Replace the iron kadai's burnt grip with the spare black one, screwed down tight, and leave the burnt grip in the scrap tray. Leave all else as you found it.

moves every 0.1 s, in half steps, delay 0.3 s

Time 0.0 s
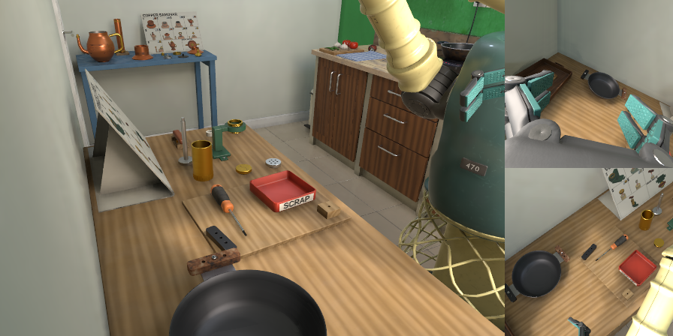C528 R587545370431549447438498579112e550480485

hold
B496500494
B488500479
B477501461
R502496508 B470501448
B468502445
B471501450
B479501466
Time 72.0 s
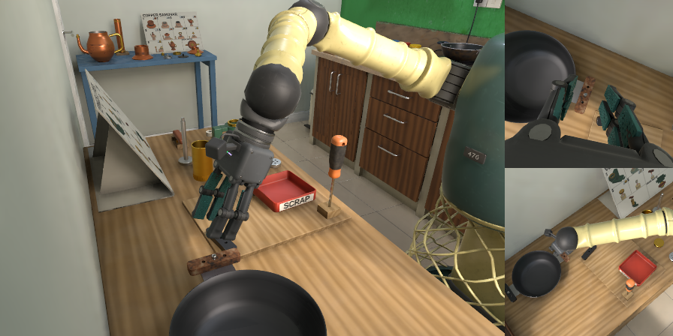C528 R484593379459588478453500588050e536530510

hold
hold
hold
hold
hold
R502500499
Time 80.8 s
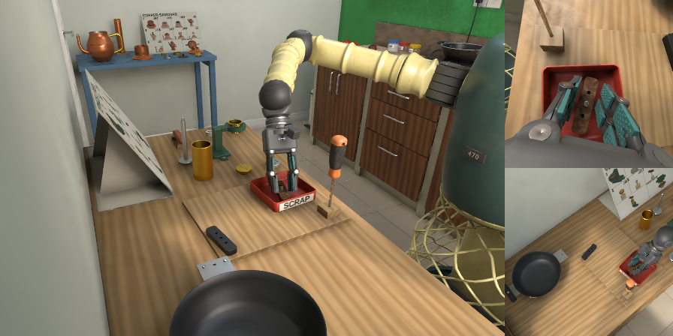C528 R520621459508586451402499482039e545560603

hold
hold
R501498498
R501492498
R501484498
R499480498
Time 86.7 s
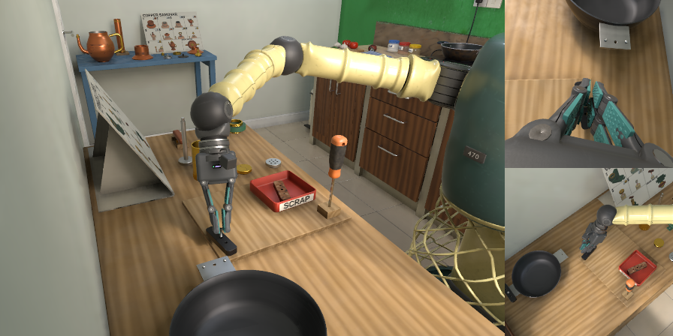C528 R484615409508587451401500483008e526558548

R500504500
R500506500
R502508499
R502508499
R499508498
R499508498
R502508499
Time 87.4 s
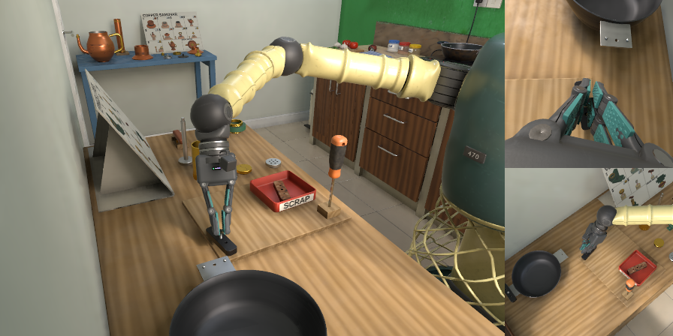C528 R484616409509587451401500483008e526559548

R502508499
R500506500
R500504500500498500500
hold
hold
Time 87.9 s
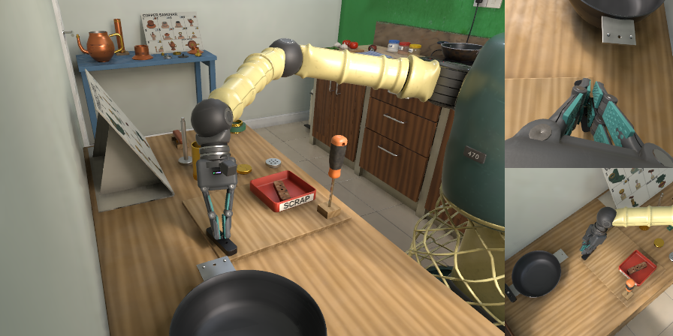C528 R484618409509587451401500483008e526560548

R502500499500500500516
hold
hold
hold
R500496500
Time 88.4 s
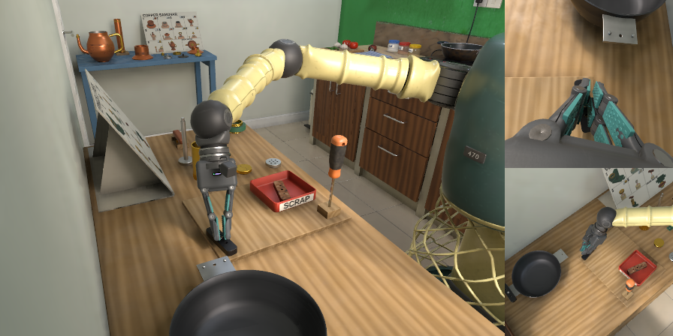C528 R484619409509587451402500482009e526560548

R500484500500498500500
R500472500500490500520
R504474499500466500500
R506488500500446500500
R504500501499444498500
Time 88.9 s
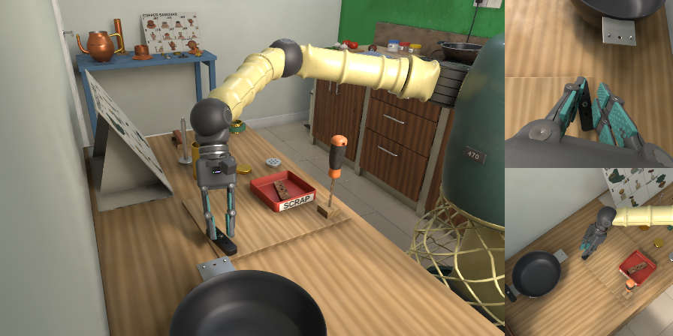C528 R484617409510587451402500481024e526560548

R503502503499454498500
R502500501500474500500
hold
hold
hold
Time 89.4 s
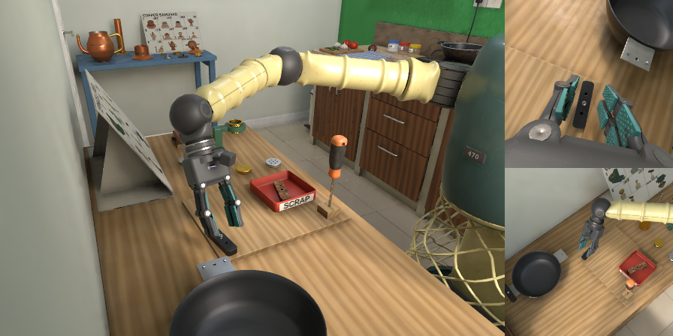C528 R485615409529586458418500443044e525564540

hold
hold
R502498499
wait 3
R500514500502500499489
R502528501
R502534499
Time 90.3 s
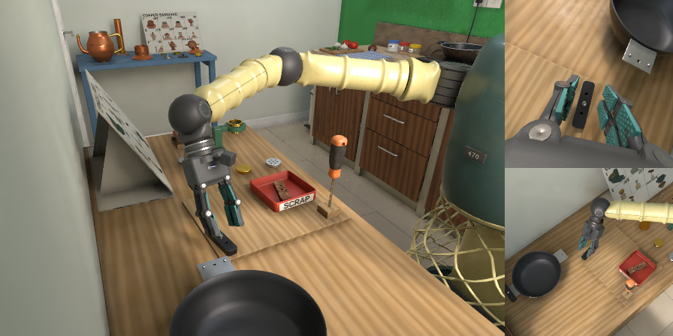C528 R485614409529587459418500442044e525564539

R500530500
R500518500
hold
hold
R502500499500500500467
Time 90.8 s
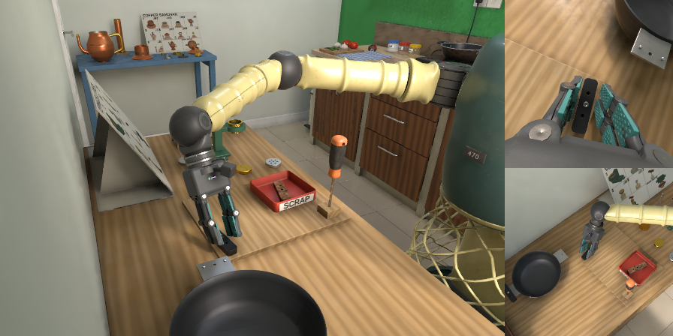C528 R485621410529587460418500442033e524567539

hold
hold
hold
hold
hold
R500482500
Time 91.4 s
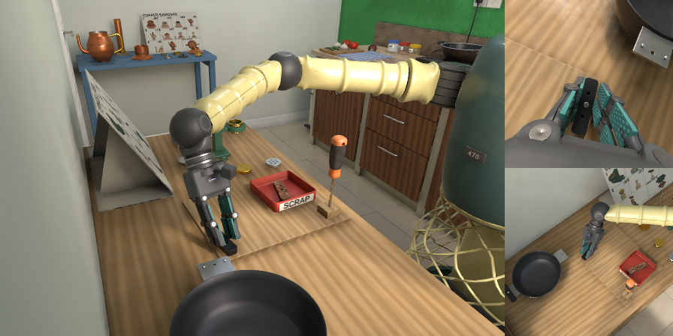C528 R485622409529587460418500442025e524568539

R500462500
R499436498500504500500
R501422496500512500500
R497424490501532502500
R496440485501552502500
R495466481500566500500
